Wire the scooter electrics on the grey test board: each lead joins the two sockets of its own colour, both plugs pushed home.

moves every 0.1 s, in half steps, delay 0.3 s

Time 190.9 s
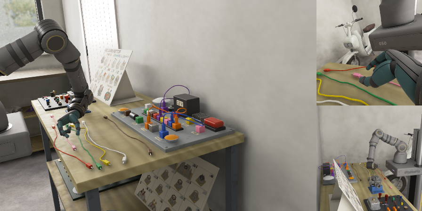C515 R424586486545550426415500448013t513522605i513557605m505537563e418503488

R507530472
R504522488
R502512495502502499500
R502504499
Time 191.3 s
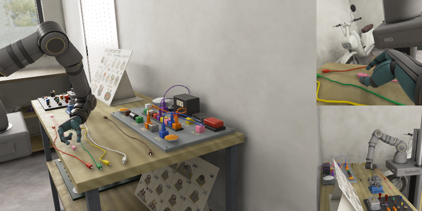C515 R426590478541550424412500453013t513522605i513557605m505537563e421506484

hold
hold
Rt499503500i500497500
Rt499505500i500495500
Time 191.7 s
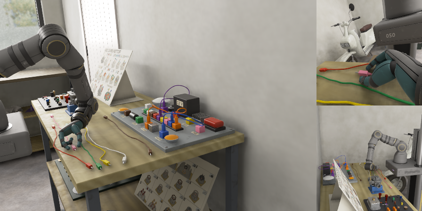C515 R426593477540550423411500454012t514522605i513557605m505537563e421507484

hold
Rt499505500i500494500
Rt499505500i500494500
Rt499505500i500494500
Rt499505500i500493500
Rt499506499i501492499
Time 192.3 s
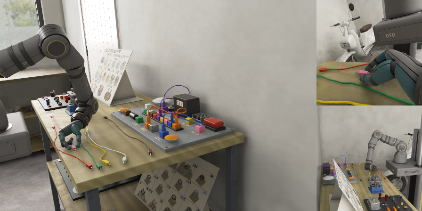C515 R426593477540550423411500454005t514526605i513553606m505537563e421507484

Rt499504499i500494498m500500499
Rt499509497i501490496m500500497
Rt500514494i502485493
Rt500515494m500500497
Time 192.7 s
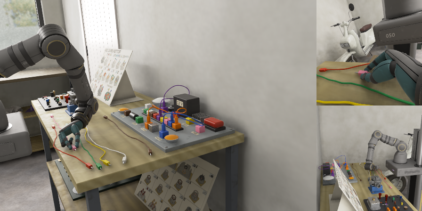C515 R426593477540550423411500454001t514529605i514549607m505537563e421507484

Rt501515495i503484494m500500497
hold
Rm500500497
hold
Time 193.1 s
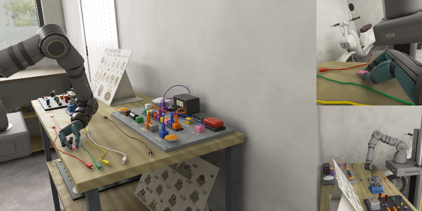C515 R426593477540550423411500454000t514530604i513548606m505537560e421507484

hold
R499494498t499514495m500500498
R502484499
R506464500503504497500t500512496i501485495m500500498
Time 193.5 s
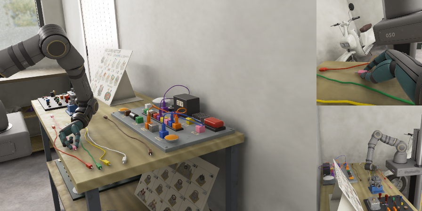C515 R426593477540550424411500454000t515531605i515548606m505537556e421507484

R511448500506512492500t502508497i500490496m500500498
R520440502511520483500t502506498i499491497
R526440502516526478500
R532442501519530474500t502508498m500500501
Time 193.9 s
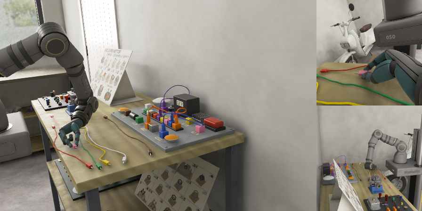C515 R427589477540551424411502455000t512531605i515548607m505537555e419502482

R537444502519532474500
R544448504519532474500
R548452504516532473500
R552456503516530473500
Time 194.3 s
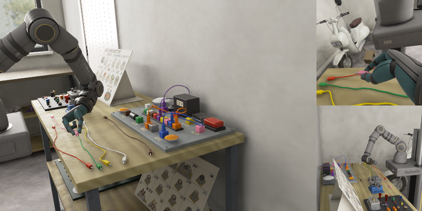C515 R431578478534554423406519472000t513530605i513548606m505537554e414492476

R552458503518530473500
R554462504519530474500
R557464506519532474500
R559468505519532474500
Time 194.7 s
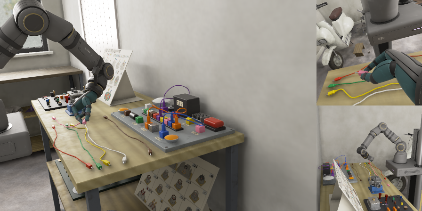C515 R440569479527557423407537495000t514530605i513548606m505537555e410487472

R561470504519530474500
R561472504518530473500e503504484
R561476504516530473500
R561478504519530474500
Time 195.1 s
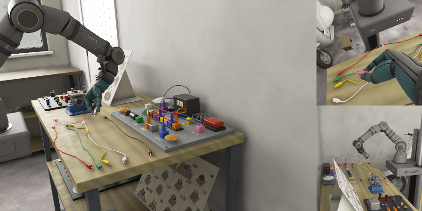C515 R451562480522563425416551519000t514530605i513548606m505537555e409486469

R563480505519530474500
R565482505518530473500
R563484505518530473500
R563486505518530473500
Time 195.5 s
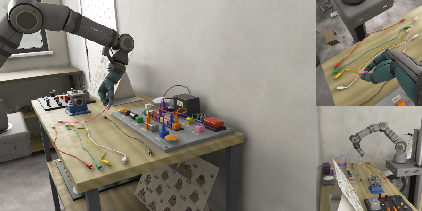C515 R462558481518568429432560541000t514530605i513548606m505537555e410488467

R563488505519532474500
R565490505519532474500
R565492505518530473500
R565492503518530473500t501509497
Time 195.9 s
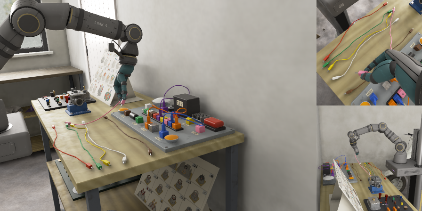C515 R474555483516574434453564560000t514530605i513548606m505537555e412490466

R563494504518530473500t501510497i502490497
R565498505519530474500t501512496i502488496m500500499
R565500505518530473500t501510497i502489496
R565502505518530473500t500508498i501491497
